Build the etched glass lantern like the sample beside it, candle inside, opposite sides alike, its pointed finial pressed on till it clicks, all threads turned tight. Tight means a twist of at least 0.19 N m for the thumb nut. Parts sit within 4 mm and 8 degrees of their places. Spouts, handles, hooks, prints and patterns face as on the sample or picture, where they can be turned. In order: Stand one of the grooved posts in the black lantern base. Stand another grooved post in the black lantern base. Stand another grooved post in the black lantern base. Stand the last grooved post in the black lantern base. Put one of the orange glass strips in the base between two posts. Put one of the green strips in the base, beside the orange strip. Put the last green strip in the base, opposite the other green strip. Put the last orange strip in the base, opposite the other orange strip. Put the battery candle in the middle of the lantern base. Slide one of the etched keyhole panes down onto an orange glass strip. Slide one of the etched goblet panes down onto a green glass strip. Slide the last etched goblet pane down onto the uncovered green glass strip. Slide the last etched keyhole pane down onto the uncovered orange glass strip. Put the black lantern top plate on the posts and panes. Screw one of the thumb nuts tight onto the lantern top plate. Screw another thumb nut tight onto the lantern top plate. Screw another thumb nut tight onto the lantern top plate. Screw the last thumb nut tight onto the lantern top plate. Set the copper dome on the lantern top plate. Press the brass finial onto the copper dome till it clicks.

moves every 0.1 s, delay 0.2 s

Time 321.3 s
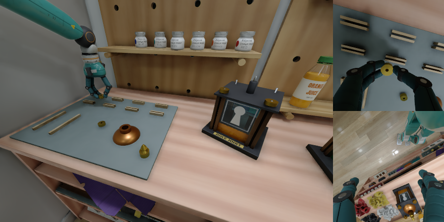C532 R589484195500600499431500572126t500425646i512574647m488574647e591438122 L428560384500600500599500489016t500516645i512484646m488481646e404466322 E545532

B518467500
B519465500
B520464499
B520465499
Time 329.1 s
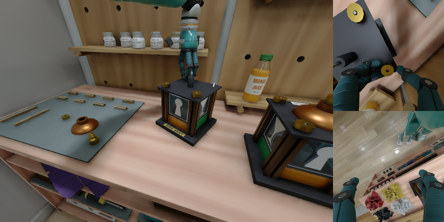C532 R586485199500600500430500571126t500425646i512574647m488574647e587440126 L519534375502600500470501595034t500526645i512475646m488475646e454473337 E545532

hold
L501500499500492500500
L501500498500483500500
L501500499500472500500
L500500500499463500500
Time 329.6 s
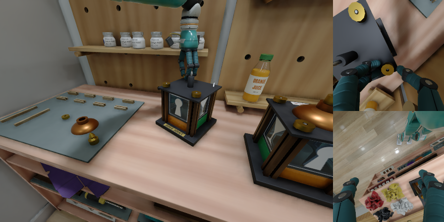C532 R586485199500600500430500571126t500425646i512574647m488574647e587440126 L520534374502600500462501593034t500526645i512475646m488475646e454473337 E545532

L500500500499459500500
L500500500499459500500
L500500500499459500500
L499500500499458501500t500496500i500504500m500503500
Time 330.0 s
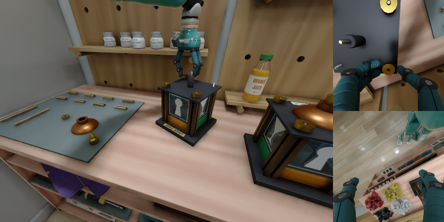C532 R586485199500600500430500571126t500425646i512574647m488574647e587440126 L520534374502600500420502560034t500526645i512475646m488475646e454474337 E545532

L500500500499458501500t500495500
L500500500499460500500t500495500i500505500m500504500
L500499500500468501500t500495500i500505500m500504500
L500499500501478502500t500495500i500505500
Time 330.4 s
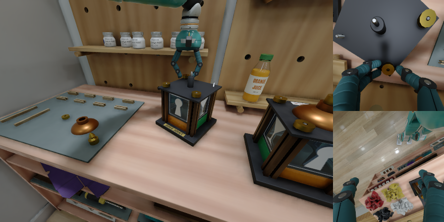C532 R586485199500600500430500571126t500425646i512574647m488574647e587440126 L520534374502600500400502503028t500523645i512478646m488478646e454474337 E545532

L501499500t500495500i500505500m500504500
L501499500500501500500t500501500i500505500m500504501
L501499500500514500500i500499500
L500500500500525500500m500504500
